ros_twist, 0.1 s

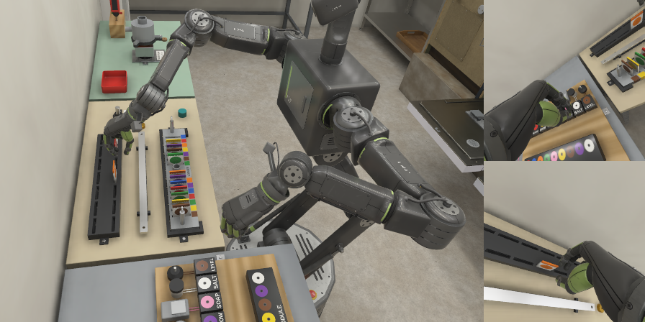R 625 -67 119, -1 0 -100, 95 -32 -1, 17, tips 15 31 124, 24 63 126, 7 63 125, -10 41 66, -22 39 59. L 382 364 206, 1 0 -100, -100 0 -1, 0, tips 15 -42 124, 24 -50 125, 6 -50 125, -10 -42 60, -22 -40 55. Base. Camera 594 897 947, -27 -69 -67, -96 28 9

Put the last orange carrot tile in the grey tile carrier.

right_twist: {linear: {x: 0.052, y: 0.022, z: -0.152}, angular: {x: 0.04, y: -0.03, z: 0.59}}
right_gripper: {position: 0.017}
right_thumb: {thumb_x: 0.000, thumb_y: 0.000, thumb_z: 0.000}
right_index: {index_x: 0.000, index_y: 0.000, index_z: 0.000}
right_middle: {middle_x: 0.000, middle_y: 0.000, middle_z: 0.000}
right_ring: {ring_x: 0.000, ring_y: 0.000, ring_z: 0.000}
right_little: {little_x: 0.000, little_y: 0.000, little_z: 0.000}
left_twist: {linear: {x: 0.000, y: 0.000, z: 0.000}, angular: {x: 0.00, y: 0.00, z: 0.00}}
left_gripper: {position: 0.000}
left_thumb: {thumb_x: 0.000, thumb_y: 0.000, thumb_z: 0.000}
left_index: {index_x: 0.000, index_y: 0.000, index_z: 0.000}
left_middle: {middle_x: 0.000, middle_y: 0.000, middle_z: 0.000}
left_ring: {ring_x: 0.000, ring_y: 0.000, ring_z: 0.000}
left_little: {little_x: 0.000, little_y: 0.000, little_z: 0.000}
cmd_vel: {linear: {x: 0.000, y: 0.000}, angular: {z: 0.00}}
